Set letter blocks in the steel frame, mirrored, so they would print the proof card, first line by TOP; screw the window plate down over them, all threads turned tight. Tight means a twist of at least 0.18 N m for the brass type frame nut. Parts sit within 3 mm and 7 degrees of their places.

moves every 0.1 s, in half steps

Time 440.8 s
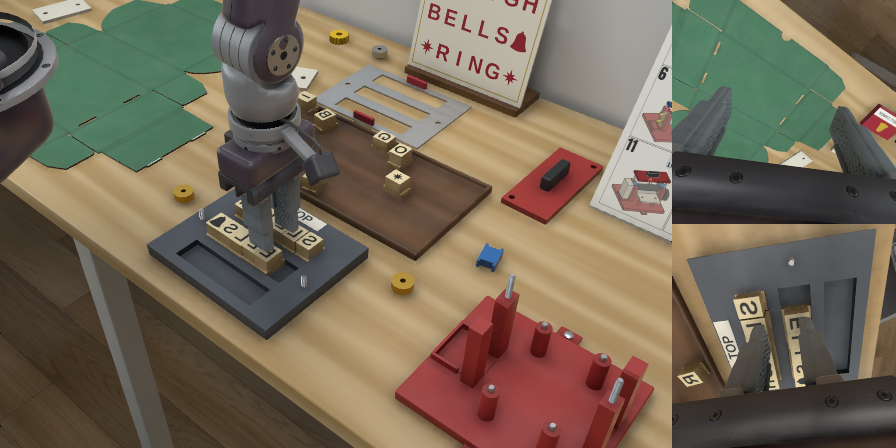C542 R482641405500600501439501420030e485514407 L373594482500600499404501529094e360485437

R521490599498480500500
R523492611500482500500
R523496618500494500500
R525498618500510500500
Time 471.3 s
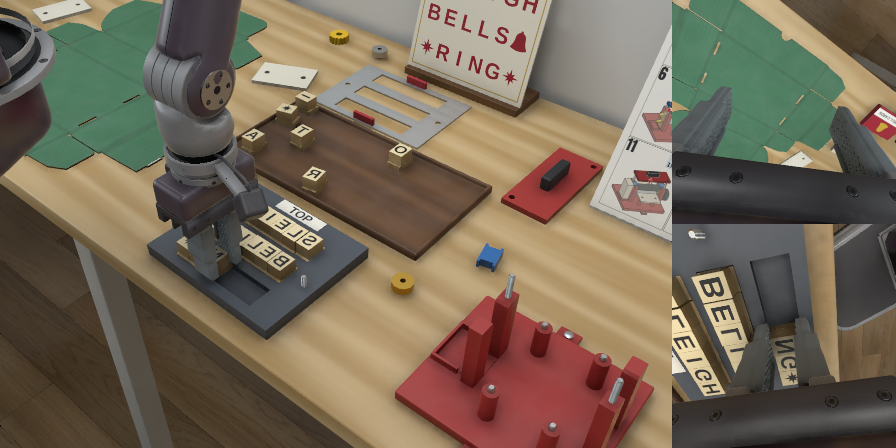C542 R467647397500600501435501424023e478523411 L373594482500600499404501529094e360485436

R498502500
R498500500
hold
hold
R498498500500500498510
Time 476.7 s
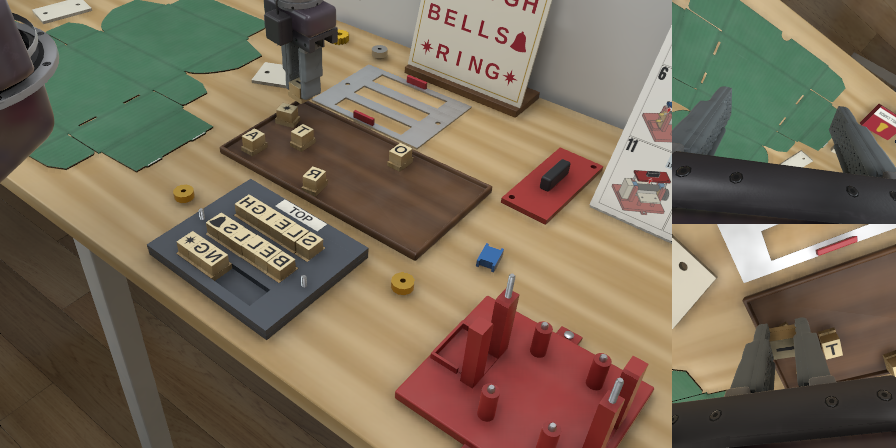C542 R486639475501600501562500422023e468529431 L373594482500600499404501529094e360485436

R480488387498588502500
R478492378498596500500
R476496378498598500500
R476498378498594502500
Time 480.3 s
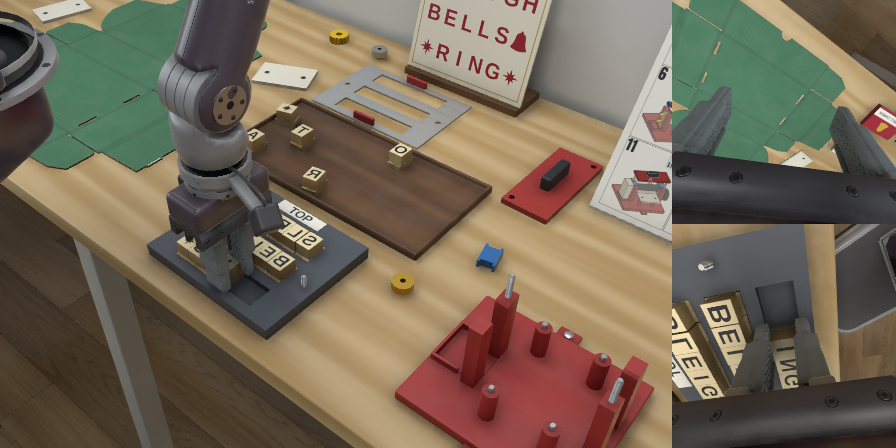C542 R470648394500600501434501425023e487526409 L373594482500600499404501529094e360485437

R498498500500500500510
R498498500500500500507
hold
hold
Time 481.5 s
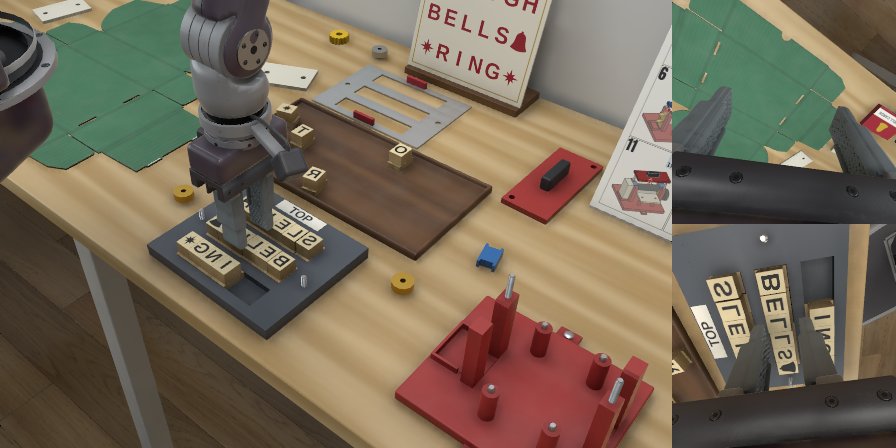C542 R476640405500600500438500422030e482514412 L373594482500600499404501529094e360485437

R559494603500484500500
R559496603500484500500
R553498596500486500500
R541498573500492500500
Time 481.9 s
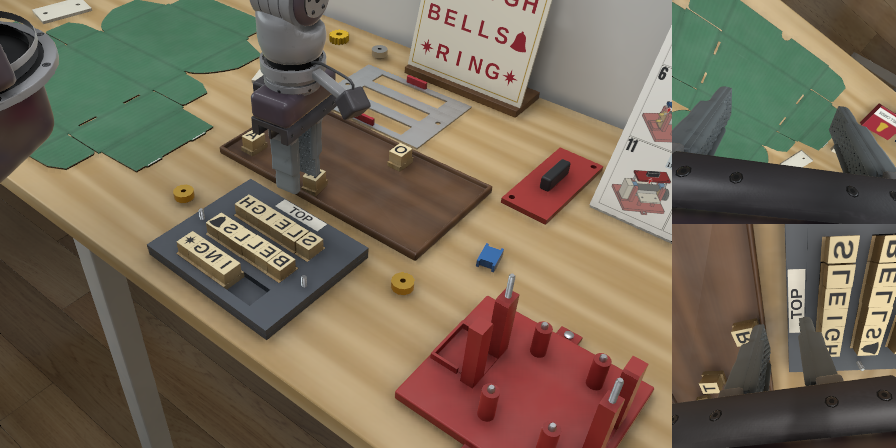C542 R489639428500600499447499415030e480514416 L373594482500600499404501529094e360485437

R529500554502496498500
R516508528502498498500
R504516509
hold
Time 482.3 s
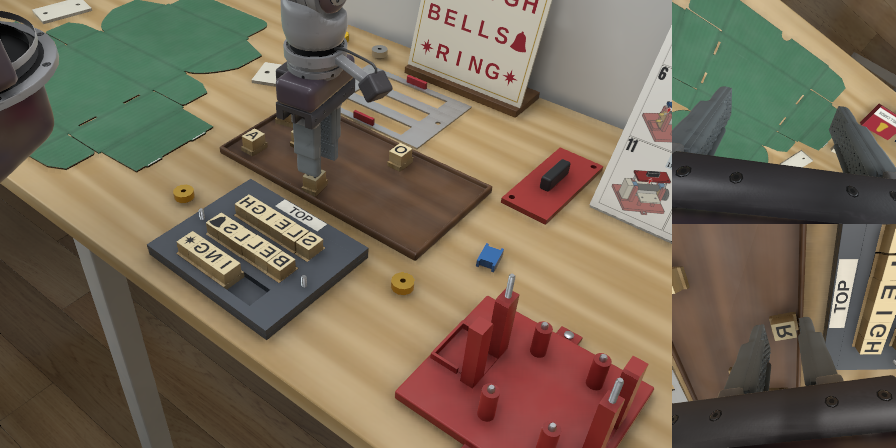C542 R493641436500600500449500414030e481518418 L373594482500600499404501529094e360485436

R498502498
hold
hold
R498506500500498500500
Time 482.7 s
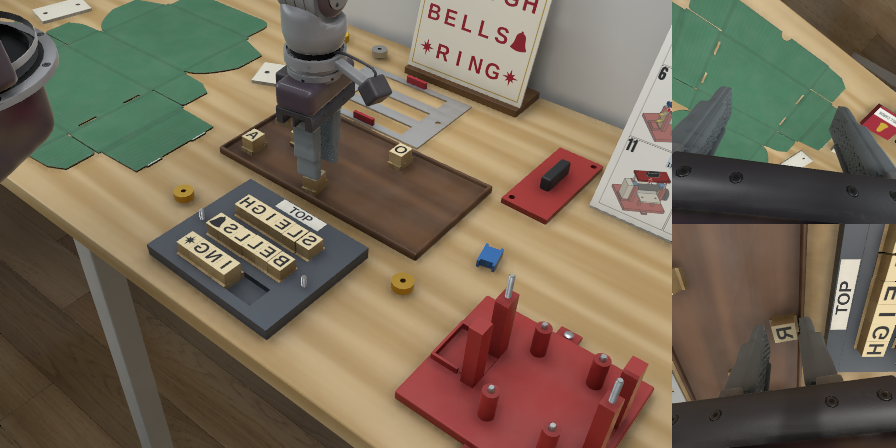C542 R493642436500600500449500414030e481518418 L373594482500600499404501529094e360485437

R500514500
R500520500
R500520500502500500500
R498518498
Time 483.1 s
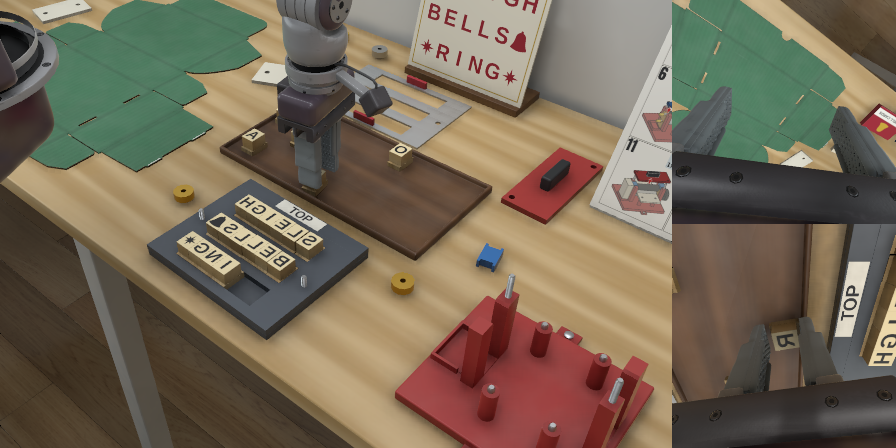C542 R493646436500600500450500414030e482522419 L373594482500600499404501529094e360485437

R498514498
R498508500
R498502500500500500470
hold
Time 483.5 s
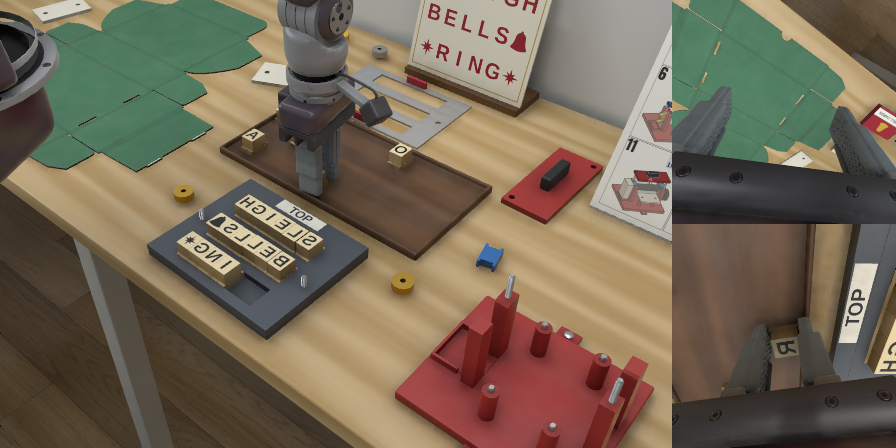C542 R493648436500600500450500414023e482524420 L373594482500600499404501529094e360485437

hold
hold
R498494498
R498484498
R498472498
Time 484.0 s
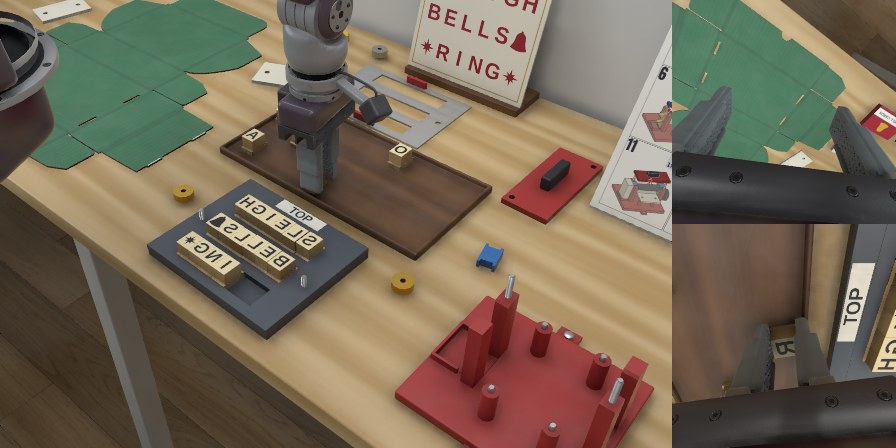C542 R493647436500600500450500414023e482523419 L373594482500600499404501529094e360485437

R495462493
R493458484
R484466460498504500500
R473476435498506500500
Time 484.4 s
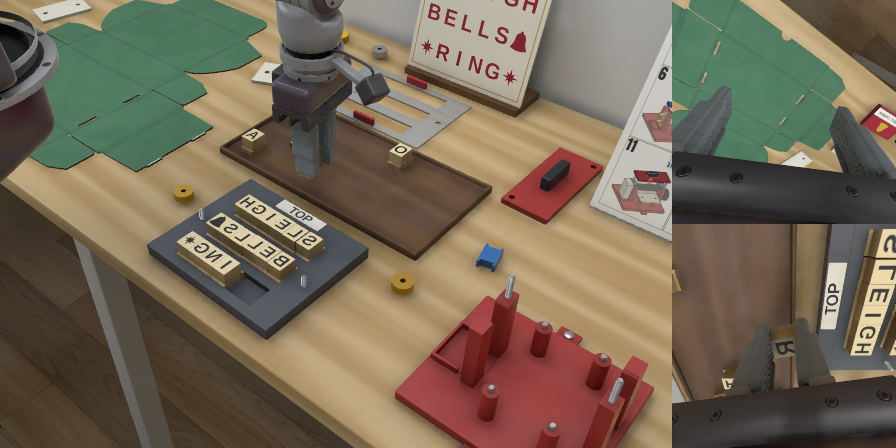C542 R491639431500600500449500414023e481515417 L373594482500600499404501529094e360485437

R464484412500510500500
R457490396500514500500
R455494390500514500500
R455498390502514498500
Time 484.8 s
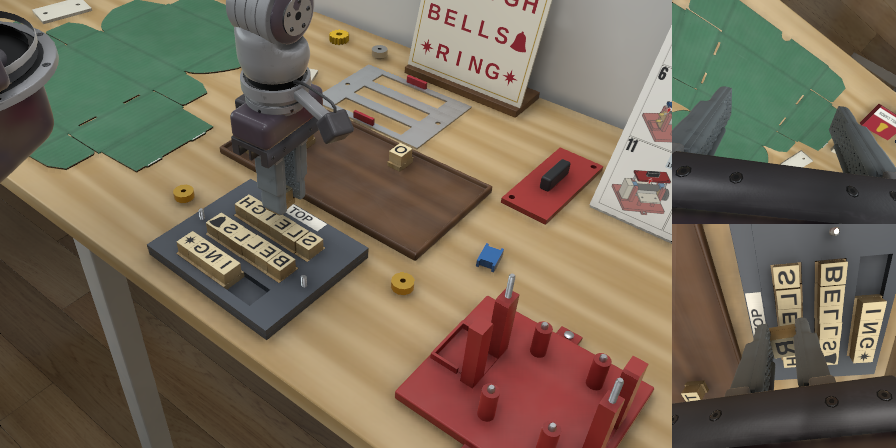C542 R483637410500600501441501419023e483510410 L373594482500600499404501529094e360485437

R460500401508514493500
R467502417513510488500
R476508441510506490500
R485512464506502493500
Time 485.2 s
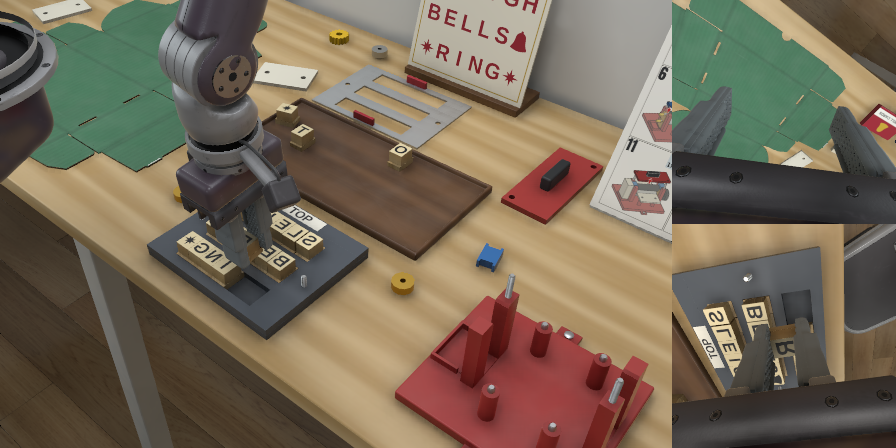C542 R476638392506599508435510425023e490516400 L373594482500600499404501529094e360485437

R492520482503500497500
R495524493
R498514500
hold
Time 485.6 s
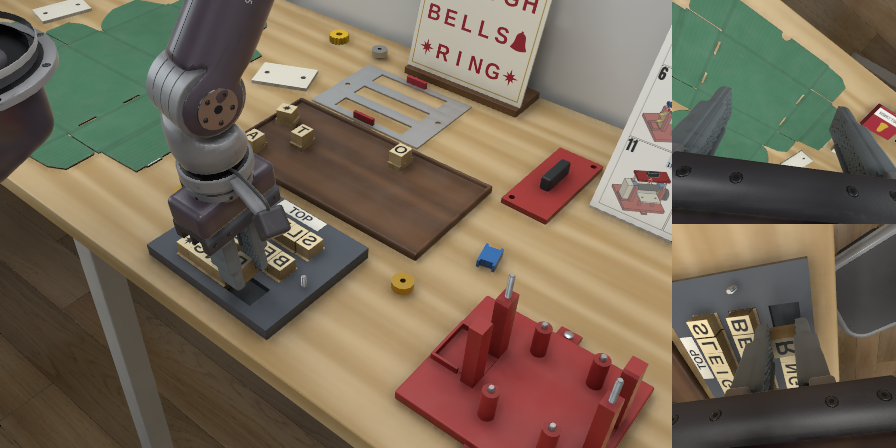C542 R475643390508599509435512425023e492522399 L373594482500600499404501529094e360485437

hold
R498506502502502498500
R497514503
R496514501502500500500
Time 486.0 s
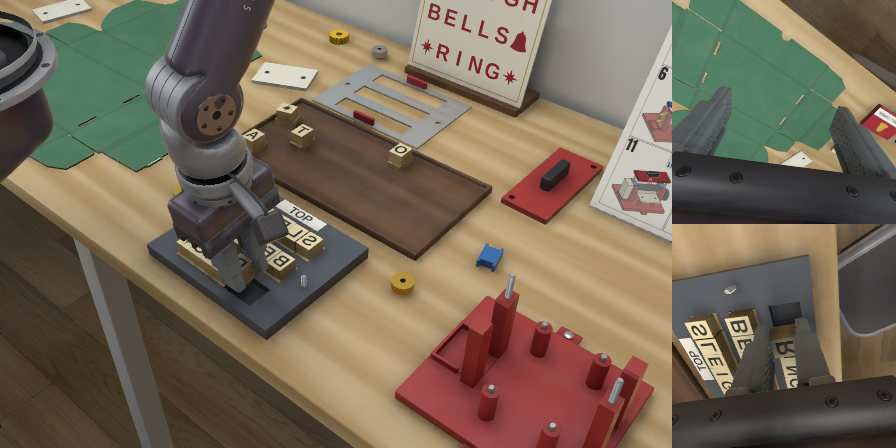C542 R475644390509599510435513425023e491524400 L373594482500600499404501529094e360485437

R496510499
R498506498
R497502497498500502500
R497502497492500507500
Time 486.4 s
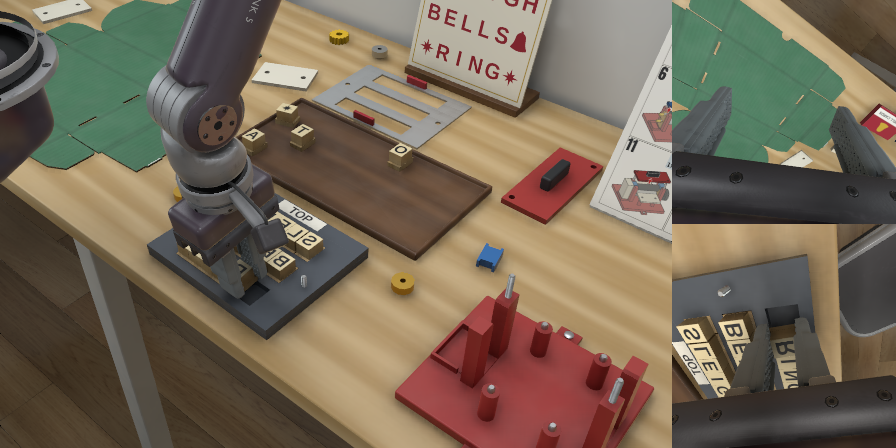C542 R475646390508599510435513425023e492525400 L373594482500600499404501529094e360485437

R498504500487500512500
R500504500490500510500
R500506502492500507500
hold
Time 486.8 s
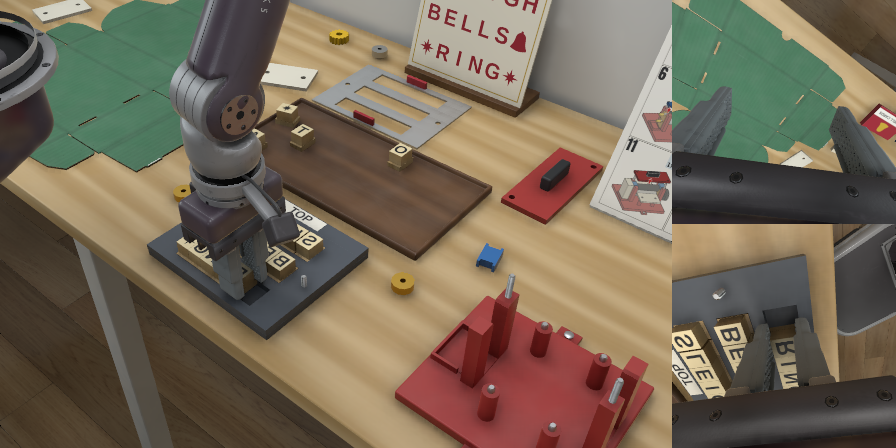C542 R474648391500600502434502425023e491524402 L373594482500600499404501529094e360485437

R500502502
R500502502500500500500
R500500500
hold
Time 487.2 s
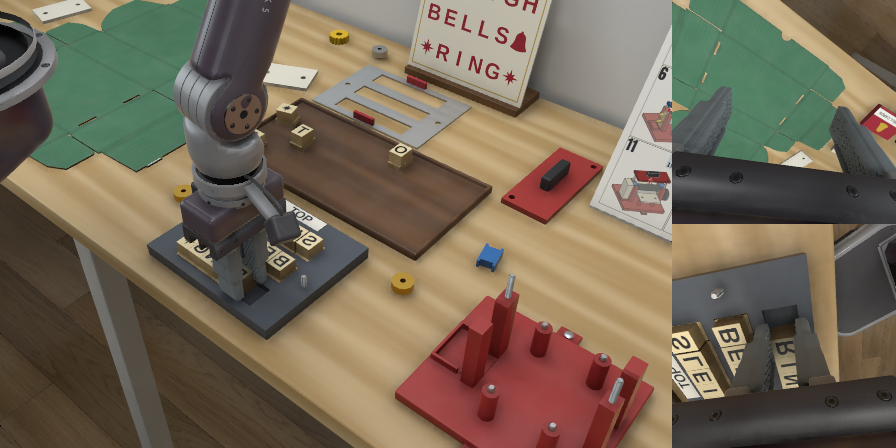C542 R474648391500600501434501424023e491525403 L373594482500600499404501529094e360485437

hold
R500498500500502498510
R500498500500502498507
R498498500502500500500
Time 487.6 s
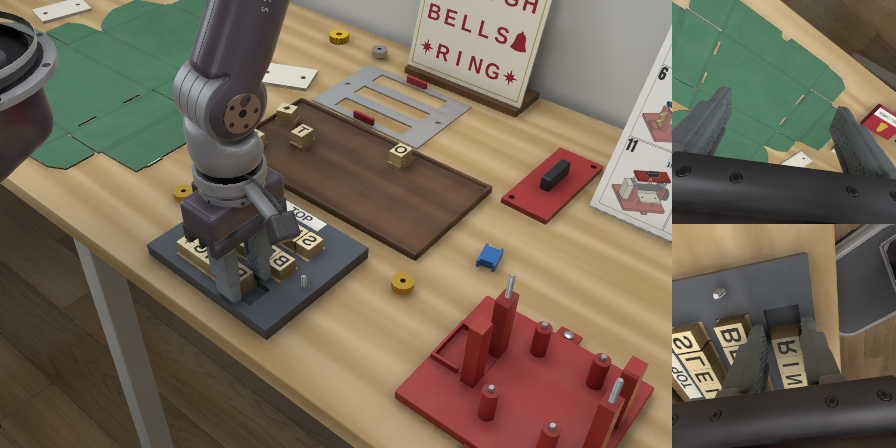C542 R475648391500600501434501425033e491525403 L373594482500600499404501529094e360485437

R498500498
R498492498500500500500
R498476498
R499468506498496500500
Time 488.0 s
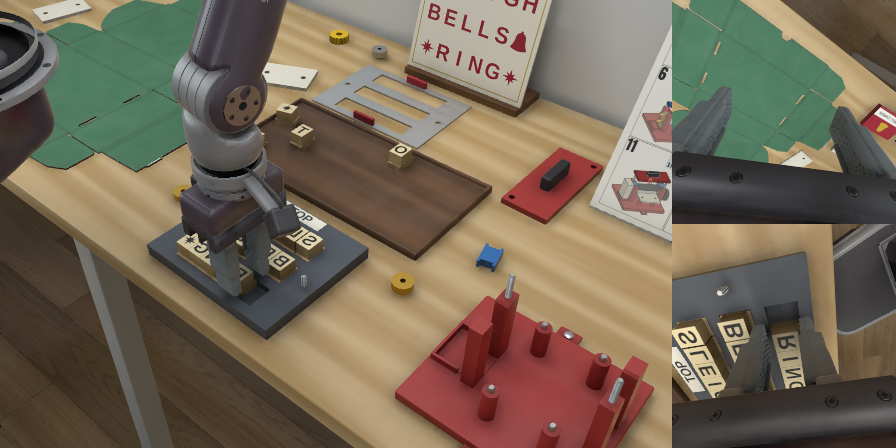C542 R475645391500600502434501425030e491522402 L373594482500600499404501529094e360485437

R502470521498492500500
R504474548498484500500
R508482577498474500500
R510488603500468502500
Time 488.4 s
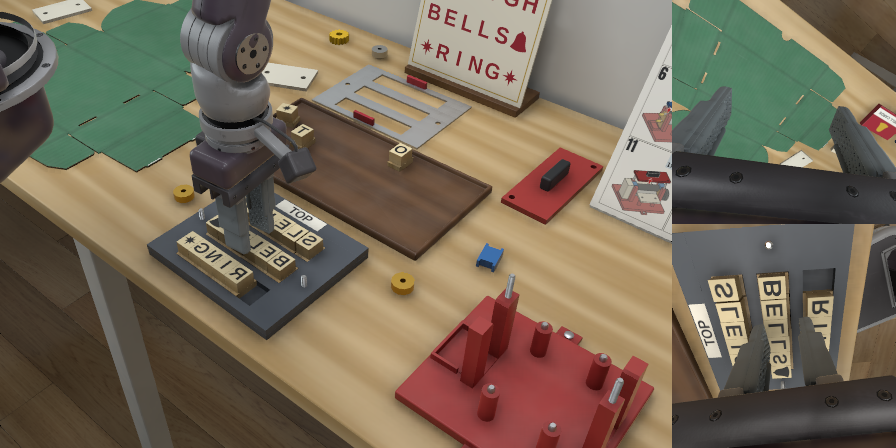C542 R476640404500600500447500415030e483515410 L373594482500600499404501529094e360485437

R511492619500470502500
R513494626500476500500
R513496626502482500500
R514498614502508500500
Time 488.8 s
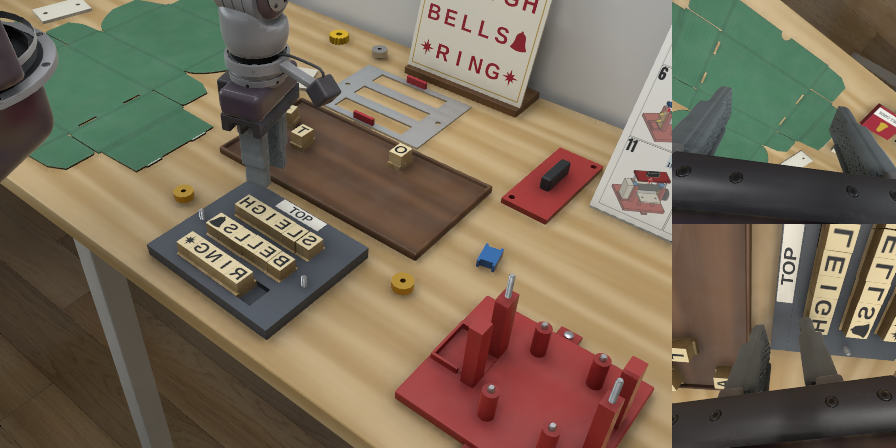C542 R478639432500600500460500409030e473513420 L373594482500600499404501529094e360485437

R512498595500546498500
R508498584500578498500
R507500579502596500500
R508500577502602500500
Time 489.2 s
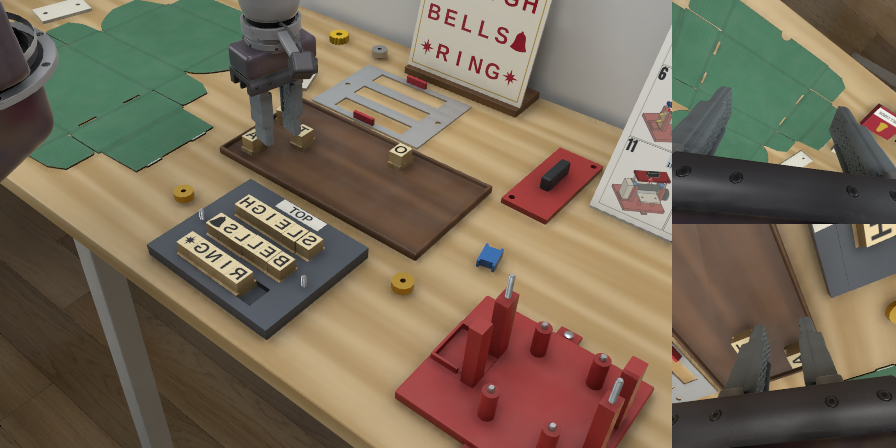C542 R480639451500600500415500448030e469517425 L373594482500600499404501529094e360485436

R508498577502604498500
R508498575500604498500
R509498572500600500500
R508498565502584500500
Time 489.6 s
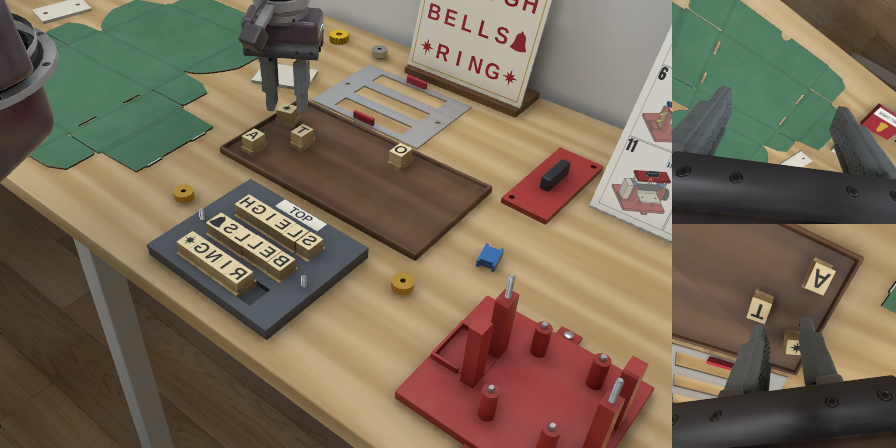C542 R482639468500600499402500521030e467524430 L373594482500600499404501529094e360485436

R506498559502560498500
R503504542502534498500
R502514521
R501514506502502500500
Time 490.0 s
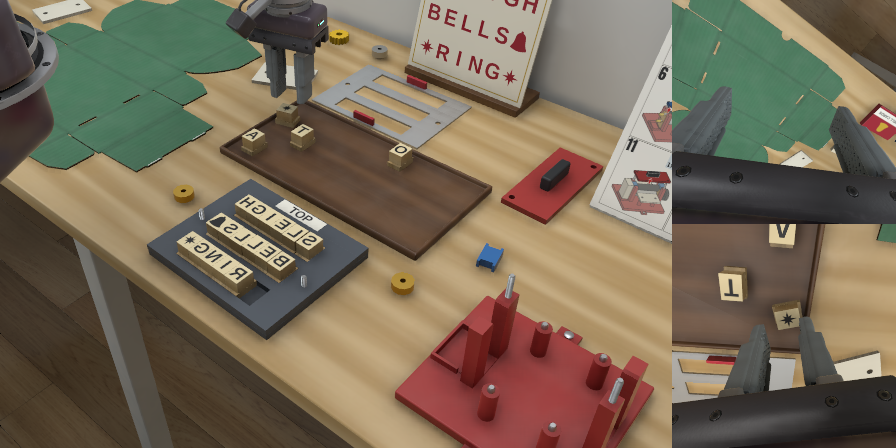C542 R482641476500600500409500542030e466532432 L373594482500600499404501529094e360485436

hold
hold
hold
hold
R497506497
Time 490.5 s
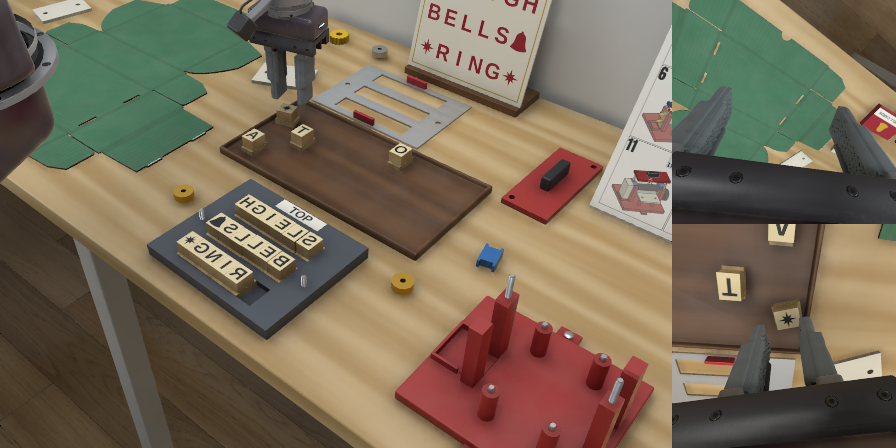C542 R482641476500600500409500542030e466532432 L373594482500600499404501529094e360485436

R492516498498498500500
R492520498
R494520499
R496518499
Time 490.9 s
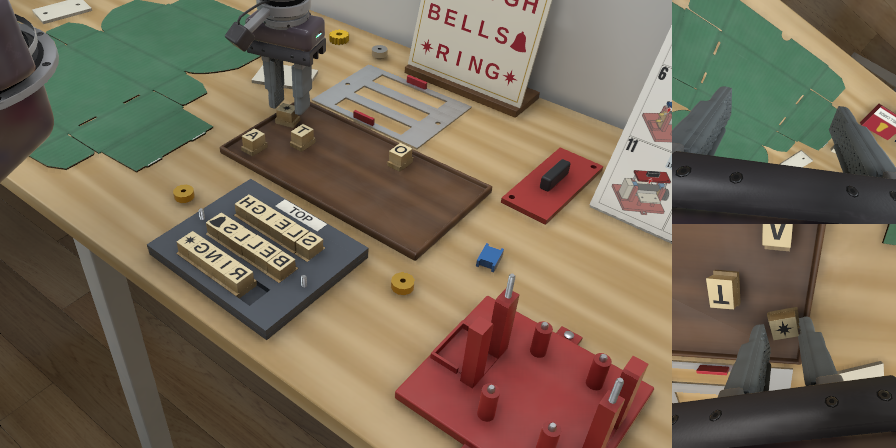C542 R481646476500600499409500541030e465537432 L373594482500600499404501529094e360485436

R498516498
R500508498
R500500498502500500470
hold
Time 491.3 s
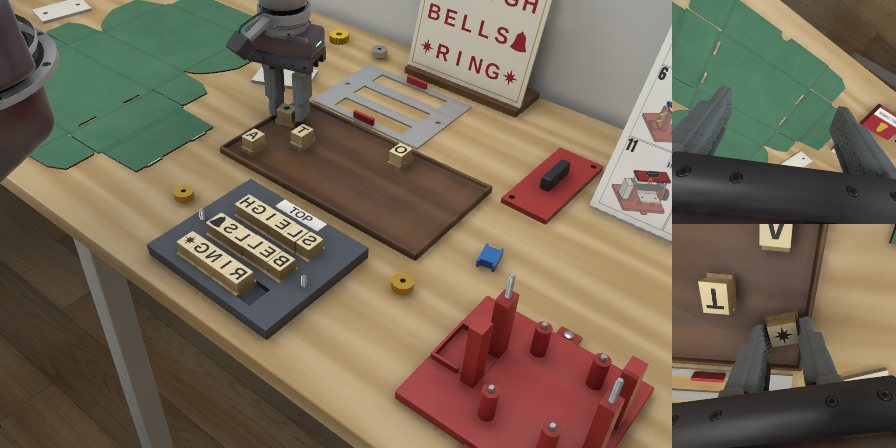C542 R481648476500600500409500541029e465539432 L373594482500600499404501529094e360485436

R498498498
hold
R498496498
R498484498
R498468498
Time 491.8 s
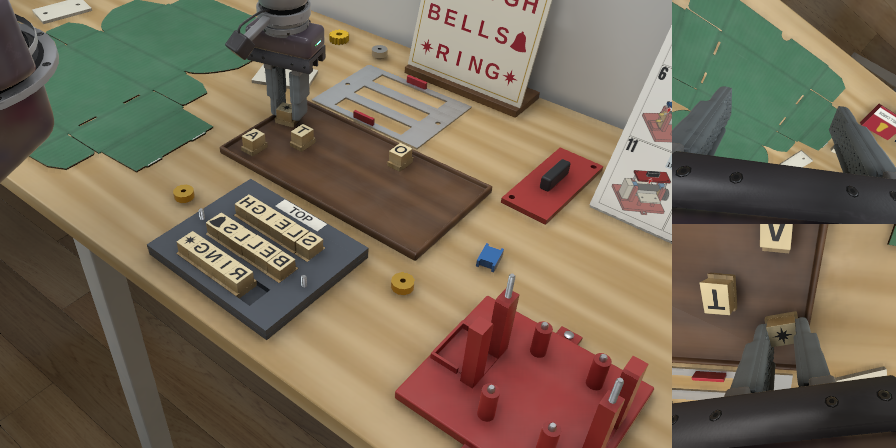C542 R481647476500600500409500541023e465537432 L373594482500600499404501529094e360485436

R500460490500502500500
R499462477500512500500
R498470452500536500500
R497478430498562500500
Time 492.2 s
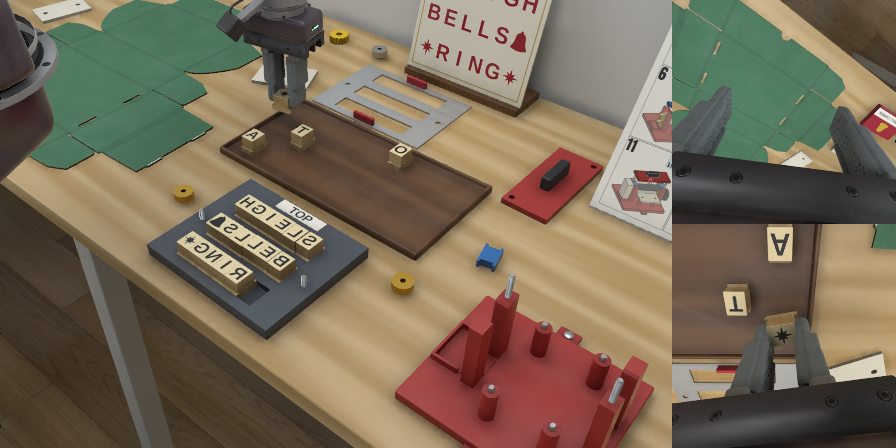C542 R481640470500600501415500553023e466527431 L373594482500600499404501529094e360485436

R495484411498584500500
R495488401498598500500
R496492397498602500500
R494496396500602502500
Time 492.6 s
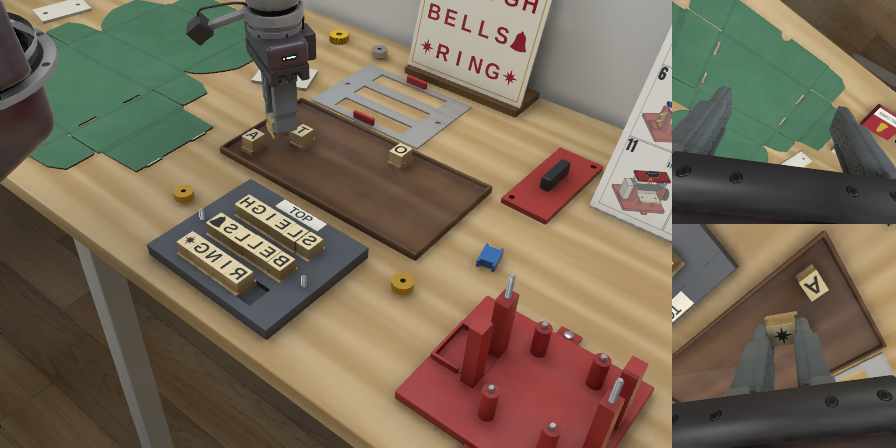C542 R480637450500600500469500595023e469516425 L373594482500600499404501529094e360485437

R495498394500592500500
R495498392498578500500
R493498382498556500500e535484471 Le500504502
R493498374498536500500
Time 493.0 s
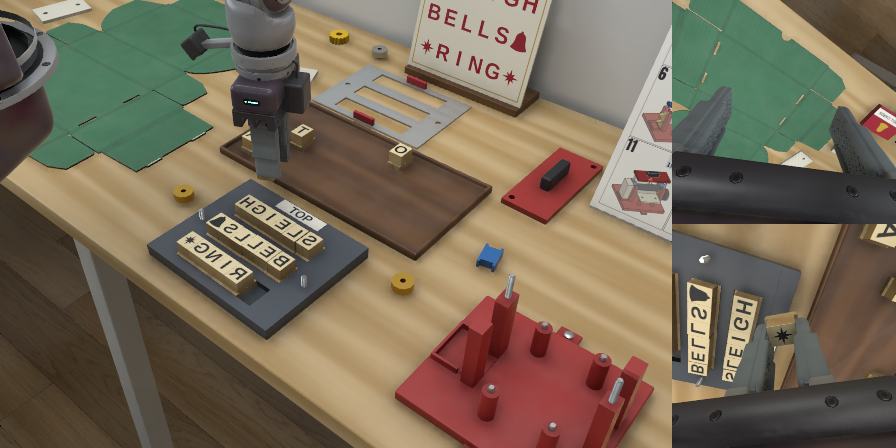C542 R480637426500600500528500596023e475511417 L373594482500600499404501529094e360485436

R493498372500530500500
R494500370500534500500
R496502380507536495500
R496504397513536488500
